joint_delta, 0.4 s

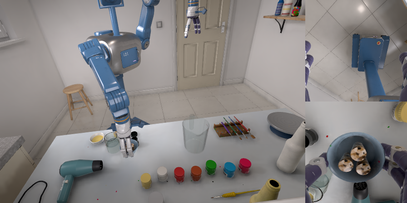R joints 115 27 50 -12 -62 24, 643 -476 117, 1 1 -100, 72 -69 0, 66, tips 0 -44 145, 12 39 147, -12 39 147. L joints 161 0 73 0 -87 90, 548 225 457, 0 0 -100, 0 -100 0, 126, tips 0 75 145, 12 -74 147, -12 -74 147. Torso joints 673. Camera 1071 -742 621, -60 62 -51, 75 65 -10

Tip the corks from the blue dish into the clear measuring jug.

R549445506589499526485t500512499i500488499m500488499
